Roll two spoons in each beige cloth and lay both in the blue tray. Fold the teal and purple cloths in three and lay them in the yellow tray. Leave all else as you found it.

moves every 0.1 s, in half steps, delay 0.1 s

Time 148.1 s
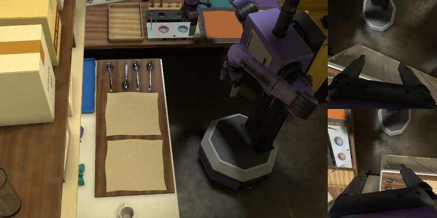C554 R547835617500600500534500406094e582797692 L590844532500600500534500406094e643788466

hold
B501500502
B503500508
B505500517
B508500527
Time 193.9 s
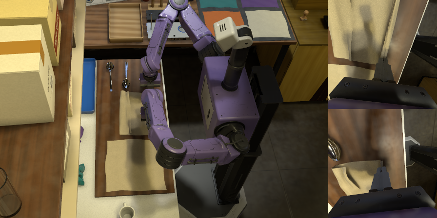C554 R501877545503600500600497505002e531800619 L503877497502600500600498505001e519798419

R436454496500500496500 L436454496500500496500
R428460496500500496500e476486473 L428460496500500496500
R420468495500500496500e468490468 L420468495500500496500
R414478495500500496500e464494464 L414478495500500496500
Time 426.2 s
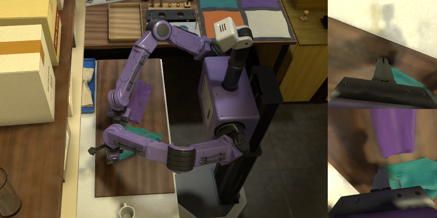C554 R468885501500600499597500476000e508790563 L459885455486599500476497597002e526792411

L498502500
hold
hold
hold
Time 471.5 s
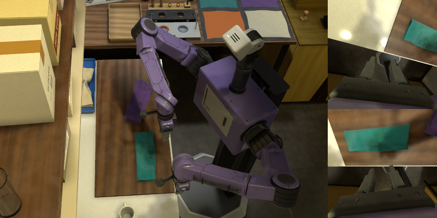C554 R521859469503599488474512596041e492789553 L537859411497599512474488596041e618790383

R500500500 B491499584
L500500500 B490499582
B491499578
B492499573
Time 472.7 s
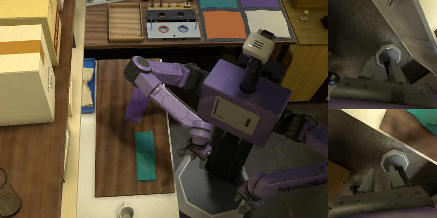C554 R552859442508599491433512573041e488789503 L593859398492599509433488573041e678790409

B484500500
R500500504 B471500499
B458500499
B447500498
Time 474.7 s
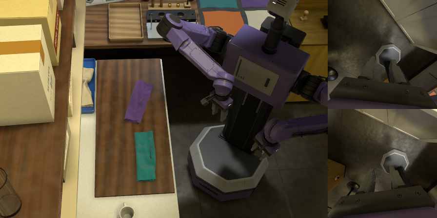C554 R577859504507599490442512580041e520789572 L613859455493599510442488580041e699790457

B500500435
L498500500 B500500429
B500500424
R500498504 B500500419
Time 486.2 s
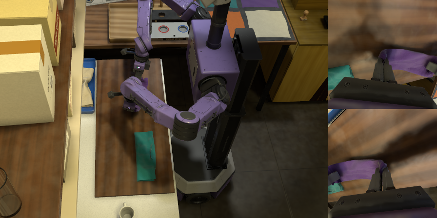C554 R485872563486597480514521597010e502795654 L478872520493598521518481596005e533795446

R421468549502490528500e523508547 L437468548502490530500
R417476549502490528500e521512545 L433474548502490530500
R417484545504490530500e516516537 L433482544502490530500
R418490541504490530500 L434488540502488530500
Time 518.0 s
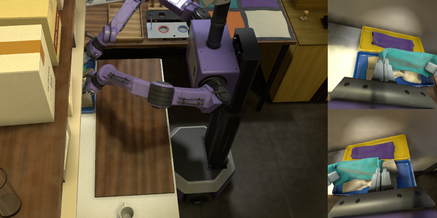C554 R411866581431568476479513597006e499808657 L414866539428568514506487599005e508794480

R414512495 L411512493
R416518495 L415516493
R420524495e471532446 L422522495
R426528495500502498500e473540446 L428526494500500498500
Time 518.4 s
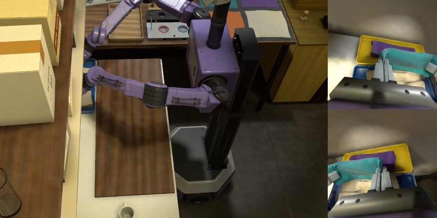C554 R398868580430567476479513597006e494811649 L400868538427567514507487599005e504802485

R434534496502502494500e472544442 L434534496500502494500
R442540498501502488500e476544439 L442540496501500488500
R456544497501500484500 L454546497501500484500
R466546496501500480500 L466548498503500480500
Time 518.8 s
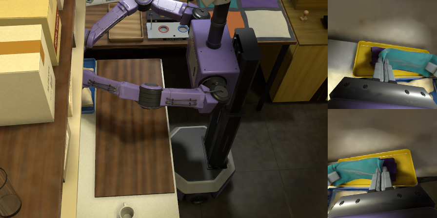C554 R387873579432569476480513597006e490818640 L390873537429569514506487599005e499813492

R478546497501500478500 L478546499503500478500
R486542499501500478500 L486542499503500480500
R492530500 L494530498501500484500
hold
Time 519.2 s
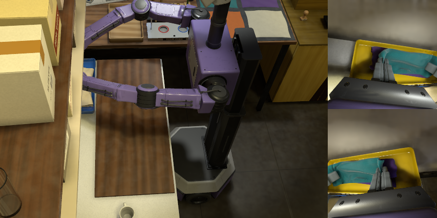C554 R383880579440577477481515597006e488824632 L386880537438577515505485599005e498824500

R500506500 L500506500
hold
hold
hold
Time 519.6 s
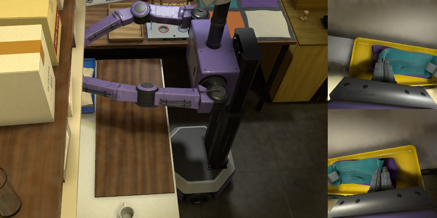C554 R383882579442578477482516597006e488825631 L386882537440578515504485599005e498825502

hold
R500500504500500500510 L500500496500500500510
R498498508500500500515 L502498492500500500516
R499498512 L501498488
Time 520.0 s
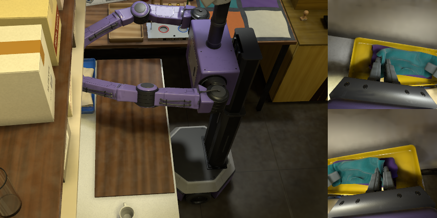C554 R383882579442578477482515597021e488825631 L386882537440579515504485599021e498825502

R499496514500500500511 L501496486500500500511
R499496516 L501498484
R499496516500500500510 L501496484500500500510
R499498516 L501498486
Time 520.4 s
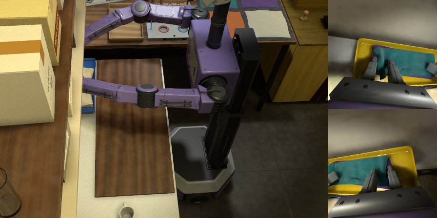C554 R383881581442578477482515597042e488824632 L386881534440579515504485599041e498824499

R501496514 L501496486500500502500
R503490512500500504500 L503488486500500506500
R507482512501500510500 L509480487499500510500
R513472513501500514500 L515472487499500514500
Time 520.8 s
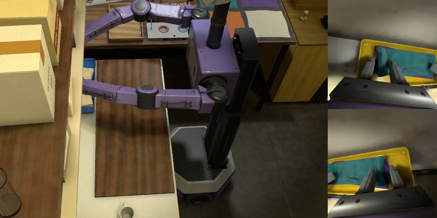C554 R383880584441577477481515597042e489823635 L386880532438577514504485599041e498822495

R521466511499500516500 L522468493499502514500
R525464510499500516500 L528466494499502516500
R529466508499500516500e517468551 L530466496499500516500
R528470506499500514500 L530470498499500516500
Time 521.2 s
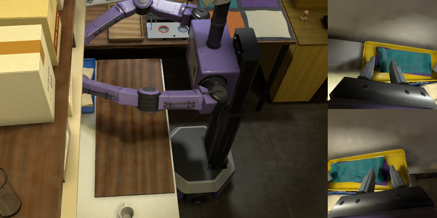C554 R386875585434572477480513597042e491817643 L390875531432572514506487599041e500813487

R528476504499500514500 L528476498501500514500e516448475
R520484503499500510500 L520484501501500510500
hold
hold
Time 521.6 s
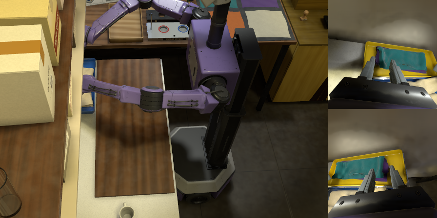C554 R390872586430567476479513597042e493814648 L393872531427567514507487599041e502807484

L502500500
hold
hold
hold
R496500500502502496496 L494500496498498494496
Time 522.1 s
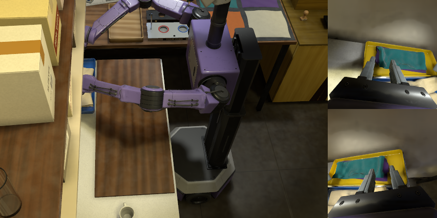C554 R390872586430567476479513597042e493814648 L394872531427567514507487599041e502806484

R488504499505504492500 L488502495495496490500
R482506497507506488496 L482504493495494486496
R478508497509506485500 L480504493495494484500
R478508497509506483496 L477504489495494482496
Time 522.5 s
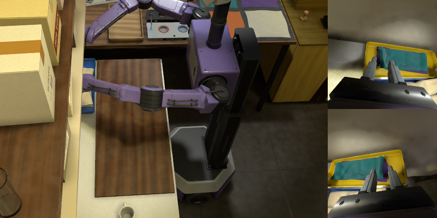C554 R388872586432571479482511598034e491815644 L392872530430570511504489599033e501809487

R478508495509506483500 L477504491493494482500
R480506497507506484496 L479504491493494482496
R482510495507506486500 L482506495495494484500
R481518489505504490496 L480516503497496488496
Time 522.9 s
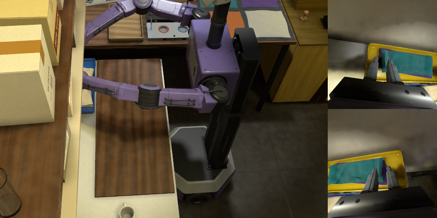C554 R384874585438577485486508599026e489817635 L388873529437577506500492600025e499814494

R481530483 L479528511
R485536479502502498496 L483536517498498498496
R491534479 L489540519
R497530482500500500496 L495536518498500500496
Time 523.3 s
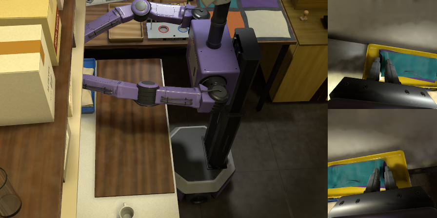C554 R382878583441580487488507599018e488822628 L385877530440580505498493600017e498822503

R501524486 L499530514
R502520492500500500496 L500522508500500500496
R500516496 L500518504
R500512500500500500497 L498512500500500502497
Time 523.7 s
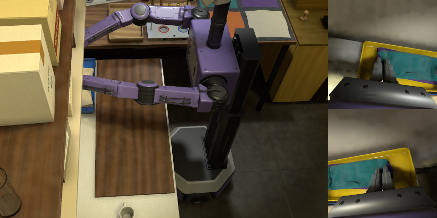C554 R382881581441580487488507599009e488824625 L385881532440580504498493600009e498826507

hold
R500504500500500500497 L500504500500500500497
hold
L500500500
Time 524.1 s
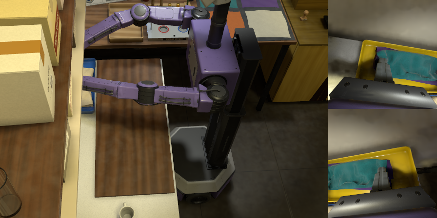C554 R382883581441580487488507599000e488824625 L385883532440580504498493600000e498827507

hold
hold
hold
R500502500 L500502500
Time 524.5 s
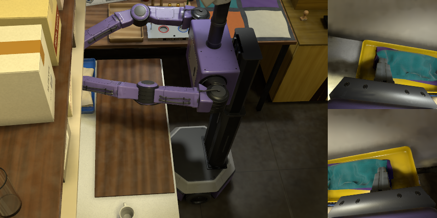C554 R382883581441580487488507599000e488824625 L385883532440580504498493600000e498827507

R500504500 L500504500
R500504502 L502504498
R500504506 L502502494
R499504510 L501502490
R499502514 L501500486
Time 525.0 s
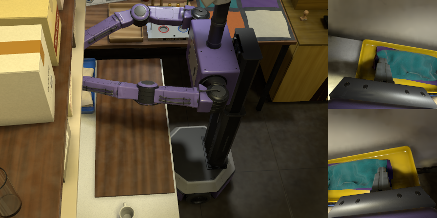C554 R382883581441580487488507599000e488824626 L385883532440580504498493600000e498827506

R497502516 L499500484
R499502516 L499500484
R499502518 L499500484
R499500516500500502500 L501498484500500502500
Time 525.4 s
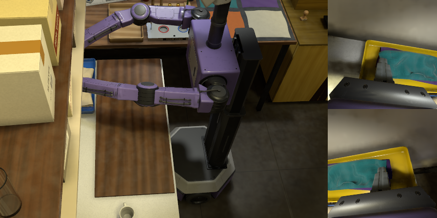C554 R381883583441580487488507599000e488824628 L385883530440580504498493600000e498826504

R501490514500500506500 L503488488500500506500
R506480508499498512500 L510478493501502512500
R514468505497498516500e509466554 L516470497503502516500
R522462503495496518500e514464563 L524464501503504518500
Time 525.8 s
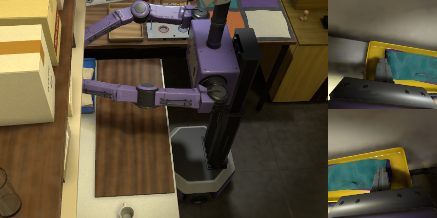C554 R382882585438577487487507599000e488821632 L386881528437577505499493600000e498820497

R528460502493496518500 L530462502503504520500
R532462502493496518500 L534462502503504520500
R534466502495496518500 L534468502503504520500e522430463
R532472502495496518500 L532474502503504518500
